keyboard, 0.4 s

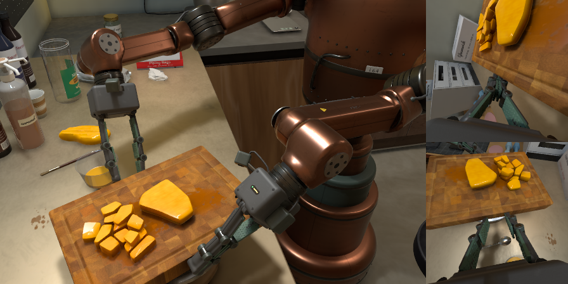R -185 505 581, 21 77 -60, -83 -19 -53, 45. L -20 508 350, -71 61 -34, 52 79 33, 0. Camera 1526, 0 60 80, 100 0 0

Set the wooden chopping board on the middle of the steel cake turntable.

R> a3 f14 w5 x1 L> d6 f14 s10
